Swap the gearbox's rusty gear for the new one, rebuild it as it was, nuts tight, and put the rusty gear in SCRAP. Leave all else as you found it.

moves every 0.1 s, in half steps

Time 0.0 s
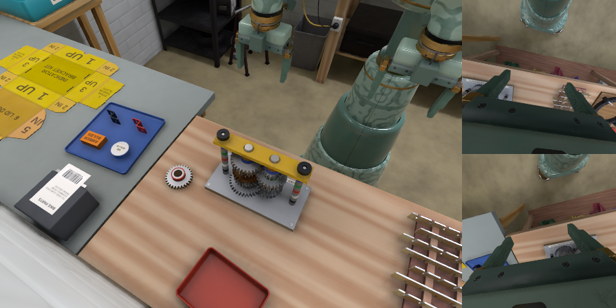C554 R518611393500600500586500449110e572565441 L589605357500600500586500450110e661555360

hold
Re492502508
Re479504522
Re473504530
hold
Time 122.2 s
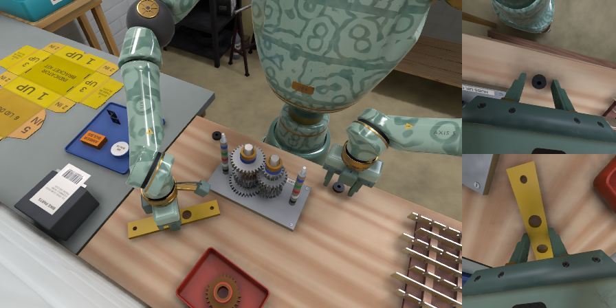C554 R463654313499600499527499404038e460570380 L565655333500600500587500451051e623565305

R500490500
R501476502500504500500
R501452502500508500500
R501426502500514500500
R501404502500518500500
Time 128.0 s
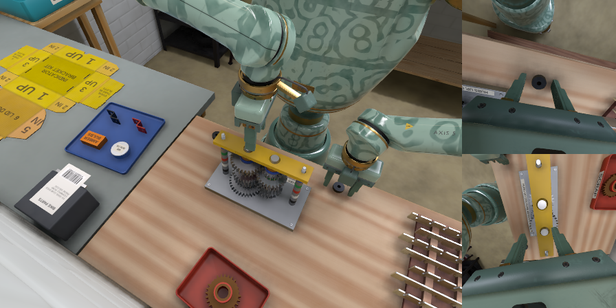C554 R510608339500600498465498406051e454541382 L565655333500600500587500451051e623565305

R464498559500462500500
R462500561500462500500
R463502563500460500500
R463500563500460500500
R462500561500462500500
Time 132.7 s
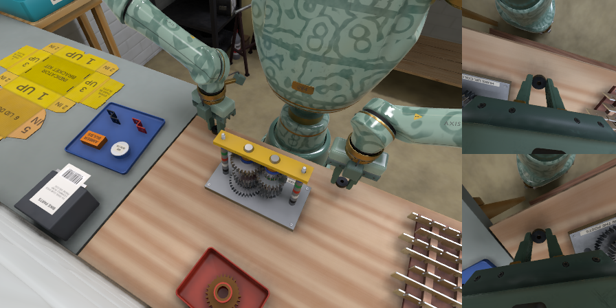C554 R487645376500600498577499437027e433556410 L565646333499600500590501456027e624561305

R501400502500472500500 L501400502500480500500
R501390502500468500500 L501392502499480498500
R501388502501468502500 L501390502499480498500
R500390500501468502500 L498390501499478498500
R502396493502468499500 L493396498500478500500
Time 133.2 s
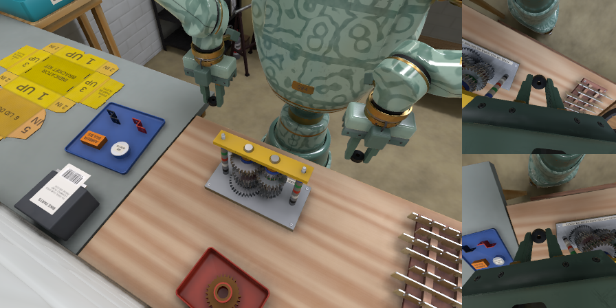C554 R486617376499600497592500461027e432536416 L565618333500600499597500474027e628542306

R506408482502468499500 L482406494502478499500
R511436454500468500500 L457434484502478499500
R515462424500468500500 L427460475500478500500
R517480400500468500500 L407482466500478500500
R520490394500468500500 L400492464500478500500
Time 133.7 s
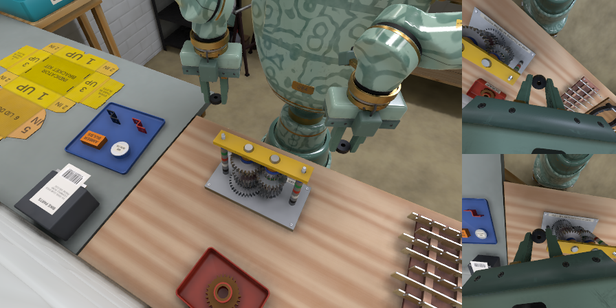C554 R490605359499600499599500489027e439526408 L549606328501600500600499494027e617530306

R520494404498472501500 L407496468501480502500
R520498418498476501500 L423498475499484502500
R513510445498484499500 L450510482499490502500
R505522472498492499500 L475522490
R502524491 L491526498
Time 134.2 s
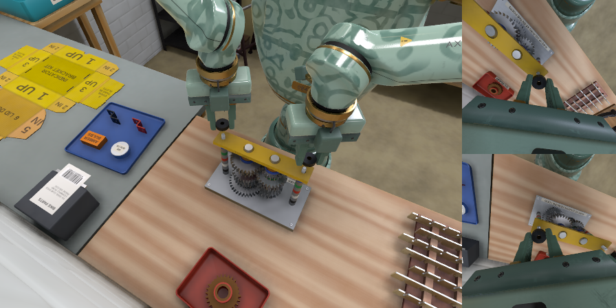C554 R494607344500600498600500504027e446528395 L535608322500600500600500504027e602531306

R499518498 L498518501
R501510502 L501510502
hold
hold
hold
R500504500 L501504502
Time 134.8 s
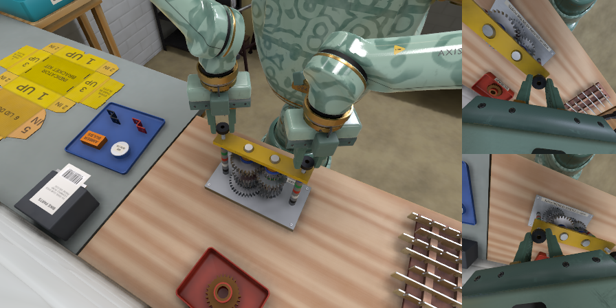C554 R494609344500600498600500504027e446529394 L535610322500600500600500504027e602533306

R501510502 L500510500
R501514502 L500512500
R501514502 L500512500
R501512502 L501512502
R500510500500506500500 L501512502500506500500
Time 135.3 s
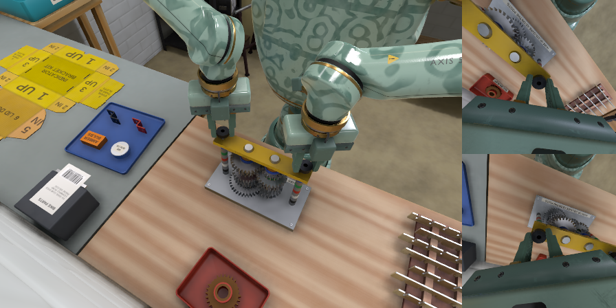C554 R494613344500600498600500504027e446531393 L534614322500600500600500503027e601535305

R500506500500544500500 L501506502500544500500
R500502500501586502500 L500502500500586500500
R500500500500608500500 L502502499500608500500
R500500500498612501500 L502502499500612500500
R500500500498612501500 L502502499500614500500
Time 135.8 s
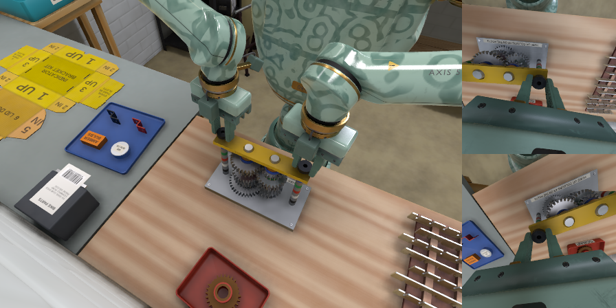C554 R494613344499600497572499431027e445534393 L534614322500600500572500431027e602541304

R500500500500612500500 L500502500500614500500
R500500500500612500500 L502502499500614500500
R498500501500612500500 L502502499500612500500
R498500501500612500500 L502502499500612500500
R498500501501612502500 L502502499500614500500e504540499
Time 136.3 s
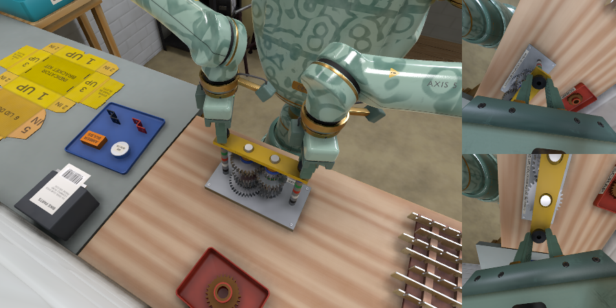C554 R494613344498600498480497402027e444538393 L534614323500600500480500402027e604548303

R498500501501612502500 L502502499500614500500
R498500501498612501500 L502502499500612500500
R498500501498612501500 L502502499500612500500
R498500501500614500500 L502502499500614500500
R499500502500614500500 L502502499500614500500
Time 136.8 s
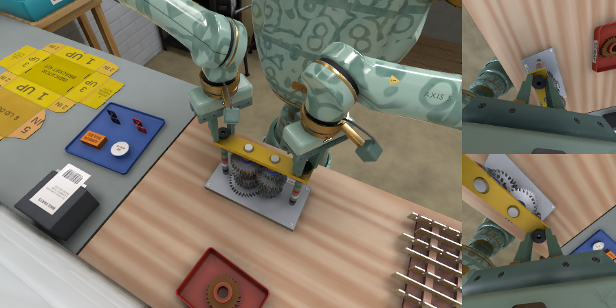C554 R494613344498600499406498465027e443543394 L534614323500600499406500465027e604557304

R501500502501612502500 L502502499500614500500
R501500502501612502500 L502502499500614500500
R501500502500612500500 L502502499500612500500e502540506
R501500502500612500500 L502502499500612500500
R501500502501612502500 L502502499500614500500
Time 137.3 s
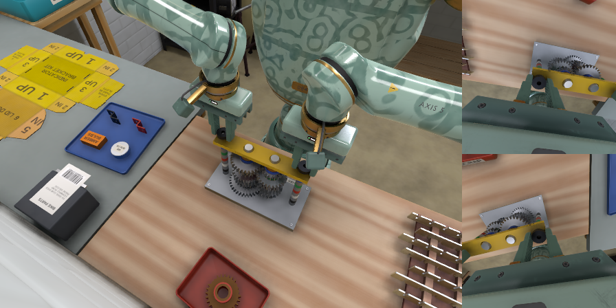C554 R494613344499600499421499561027e442550394 L534614323500600500420500560027e605565305

R501500502501610502500 L502502499500612500500
R501500502500612500500 L502502499500614500500
R501500502500612500500 L502502499500614500500
R501500502501612502500 L502502499500614500500e497540511
R501500502500612500500 L502502499500612500500
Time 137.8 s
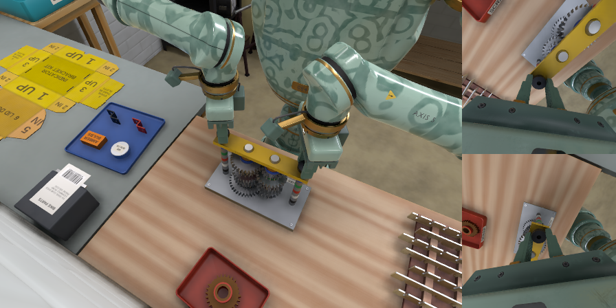C554 R494613344500600499509501600027e442557395 L534614323500600500509500600027e604573307

R500500500500612500500 L502502499500612500500
R500500500500612500500 L502502499500614500500
R500500500500604500500 L502502499500606500500e494538516
R500500500500568500500 L502502499500570500500
hold
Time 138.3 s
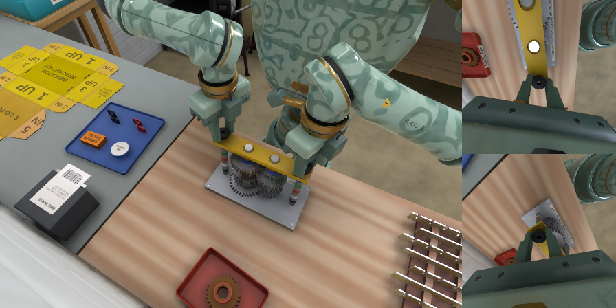C554 R494613344500600498578501563027e442564396 L534614323500600500578500563027e602582310

hold
hold
R500500500501488502513 L502504499500490500514
R500500500501472502500 L502504499500472500500
R501500502500438500500 L502502499500438500500
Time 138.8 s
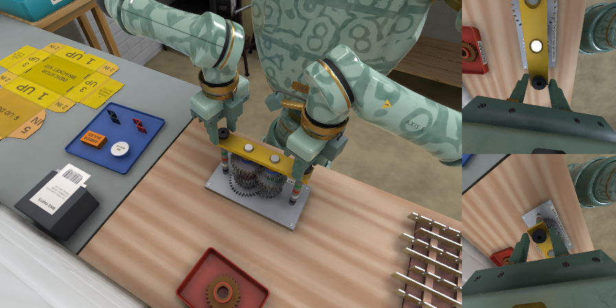C554 R493613344499600499568501573040e442563396 L534615322500600500568500573041e603581310

R501498502500408500500 L500498500500408500500
R501498502500392500500 L501496502500392500500
R501498502500388500500 L500496500500388500500e503468489
R500500500502386499500 L500498500500386500500
R500500500502386499500 L501498502500386500500
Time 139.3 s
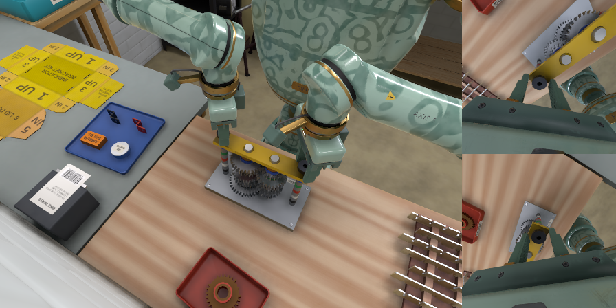C554 R493614344499600500477500597040e442556395 L534615322500600500477500597041e604573306

R500498500500388500500 L501498502500388500500
R501498502500388500500 L500498500500388500500
R501498502500388500500 L500498500500388500500e500470494
R500498500500386500500 L502498499500386500500
R500498500500388500500 L502500501500388500500
